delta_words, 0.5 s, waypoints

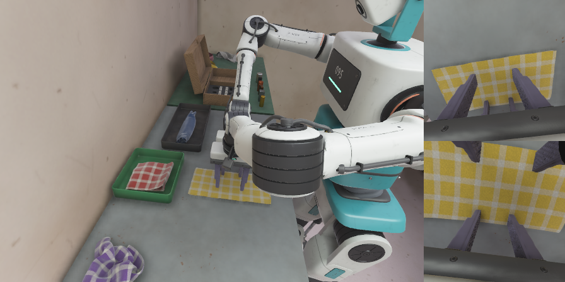R 100 609 653, 0 100 0, -99 0 14, 53. L 83 570 551, 2 99 14, -99 0 14, 69. Base. Camera 624, 2 58 81, 100 -4 0

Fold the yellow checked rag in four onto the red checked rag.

R down 3 close 1 L left 1 down 2 tipaway 0 B500500500
